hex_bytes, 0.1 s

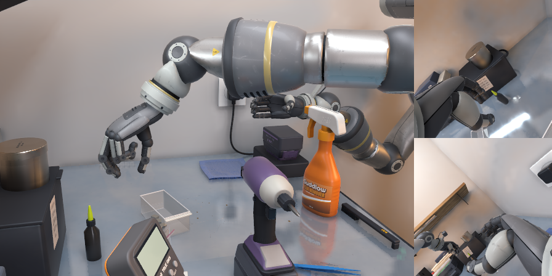R 149 208 915, -45 -3 -89, -89 -9 45, 58, tips 13 4 104, 18 74 105, 3 75 105, -10 76 102, -23 76 91. L -128 248 620, 0 100 0, 96 0 28, 28, tips 12 -19 104, 20 -60 105, 5 -60 105, -8 -34 56, -18 -33 50. Camera 413, 0 30 95, 100 0 0

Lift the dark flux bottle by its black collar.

8007FB80780180080047080080080080080080080080080080080080080080080081473982F7FD8077C1A81800800800800800800800800800800800800800800800
